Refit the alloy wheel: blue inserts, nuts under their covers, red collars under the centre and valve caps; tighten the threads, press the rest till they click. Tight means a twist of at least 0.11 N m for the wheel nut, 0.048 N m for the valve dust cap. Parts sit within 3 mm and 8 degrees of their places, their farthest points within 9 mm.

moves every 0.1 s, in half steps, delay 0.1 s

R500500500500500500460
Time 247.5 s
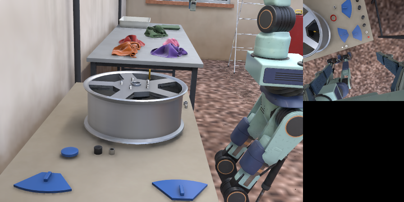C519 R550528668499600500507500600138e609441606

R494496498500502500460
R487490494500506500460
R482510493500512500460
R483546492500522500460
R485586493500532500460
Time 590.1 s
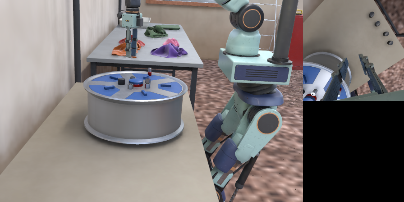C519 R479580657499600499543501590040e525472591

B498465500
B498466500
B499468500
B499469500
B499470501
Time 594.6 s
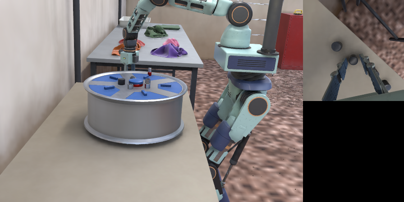C519 R475636709500600500557500582044e511511651

hold
R500498500500500500460
R500500500500500500460
R500500500500500500460
R500500500500500500463
hold
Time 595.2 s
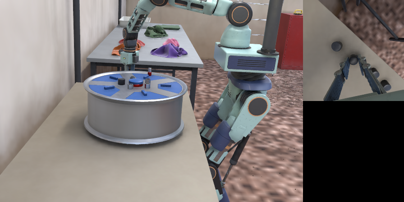C519 R475636709500600500557500582028e511511651

hold
R500496500
R500474500
R500446497
R500414484500502500500e511442467
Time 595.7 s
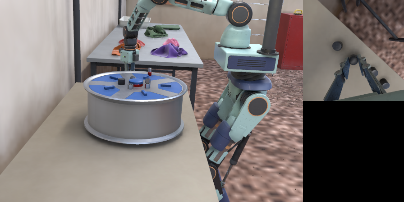C519 R475632709500600500557500582027e511509650

R503394467498506499500e516428451
R503392441498508499500
R504404418501506498500
R504422401500506497500
R506432390498508499500e537440412
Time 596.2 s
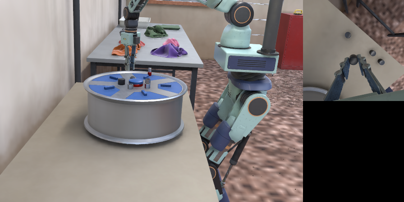C519 R476606694499600500561500579027e517489636

R509444387498508499500e541450410
R506450380500506497500
R506456380500506497500
R506460380500508500500
R506464377500508500500e555470424
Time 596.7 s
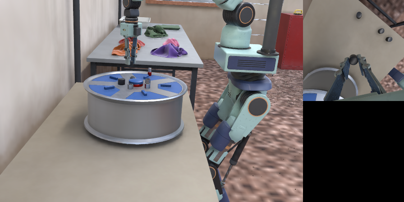C519 R478592666500600500566500576027e529475613

R506468377498506499500e554480426
R506472377498506499500
R507472375498508499500
R506472377500508500500
R505474378500506500500e554494446
